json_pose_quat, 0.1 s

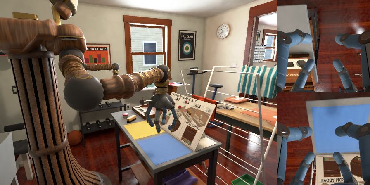R 465 -529 191, -1 0 -100, 78 63 -1, 75, tips 0 -48 179, 48 0 179, 0 47 179, -47 0 179. L 518 366 195, 0 0 -100, -63 77 0, 76, tips 0 48 179, 48 0 179, 0 -47 179, -48 0 179. Base. Camera 42 -1120 539, 44 87 -22, 89 -45 -3
{"right": {"position": [0.465, -0.529, 0.191], "rotation": [0.006, -0.430, -0.903, 0.003], "gripper": 0.075, "thumb": [0.000, -0.048, 0.179], "index": [0.048, 0.000, 0.179], "middle": [0.000, 0.047, 0.179], "ring": [-0.047, 0.000, 0.179]}, "left": {"position": [0.518, 0.366, 0.195], "rotation": [0.002, 0.337, -0.942, -0.001], "gripper": 0.076, "thumb": [0.000, 0.048, 0.179], "index": [0.048, 0.000, 0.179], "middle": [0.000, -0.047, 0.179], "ring": [-0.048, 0.000, 0.179]}, "base": [0.000, 0.000, 0.000]}

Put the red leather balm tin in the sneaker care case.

{"right": {"position": [0.464, -0.528, 0.192], "rotation": [0.005, -0.430, -0.903, 0.004], "middle": [0.000, 0.048, 0.179], "ring": [-0.048, 0.000, 0.179]}, "left": {"position": [0.517, 0.367, 0.195], "rotation": [0.002, 0.337, -0.942, 0.000], "middle": [0.000, -0.048, 0.179], "ring": [-0.047, 0.000, 0.179]}, "base": [0.004, -0.018, 0.022]}
